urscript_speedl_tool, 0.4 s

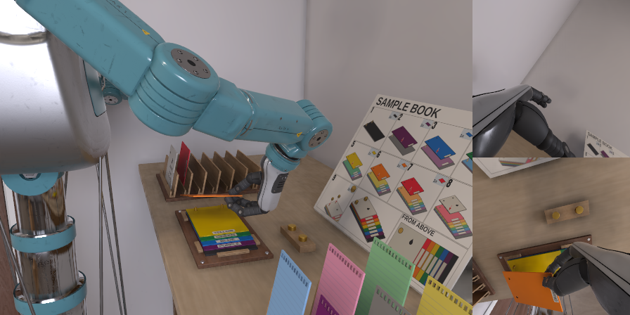R -5 299 842, -76 30 58, 13 94 -31, 0, tips 15 42 123, 20 53 125, 1 52 125. L -154 98 1241, 75 6 -66, -63 34 -70, 96, tips 15 12 123, 21 -106 124, 4 -106 125. Base. Camera 384, 0 25 97, 100 1 0

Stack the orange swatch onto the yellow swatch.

speedl(in_tool([0.013, 0.039, 0.001, -0.11, 0.11, -0.14]), a=5) # right
rq_move(255) # right
set_thumb([0.000, 0.000, 0.000]) # right
set_index([0.000, -0.002, -0.002]) # right
set_middle([0.000, 0.000, 0.000]) # right
speedl(in_tool([0.000, 0.000, 0.000, 0.00, 0.00, 0.00]), a=5) # left
rq_move(0) # left
set_thumb([0.000, 0.000, 0.000]) # left
set_index([0.000, 0.000, 0.000]) # left
set_middle([0.000, 0.000, 0.000]) # left
set_base([0.000, 0.000, 0.000])
